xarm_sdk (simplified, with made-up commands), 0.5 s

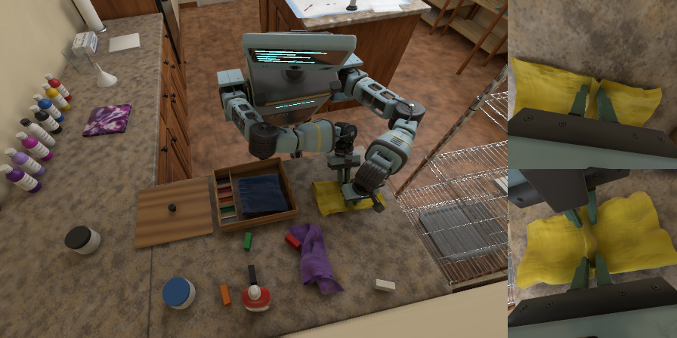R 499 116 927, 57 -2 -82, -5 -100 -1, 14. L 584 110 925, -4 0 -100, -5 -100 0, 20. Base. Camera 932 -287 1763, -57 7 -82, 19 98 -5
right.set_servo_cartesian([498.7, 115.6, 927.3, -179.5, -34.6, -3.4])
right.set_gripper_position(104)
left.set_servo_cartesian([583.5, 109.7, 925.1, 179.9, 2.4, -2.8])
left.set_gripper_position(153)
base.move(0.0, 0.0, 0.0)

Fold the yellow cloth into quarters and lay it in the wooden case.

right.set_servo_cartesian([499.8, 115.1, 923.4, -179.7, -34.4, -3.3])
right.set_gripper_position(66)
left.set_servo_cartesian([583.7, 109.8, 921.1, 179.6, 2.4, -2.8])
left.set_gripper_position(97)
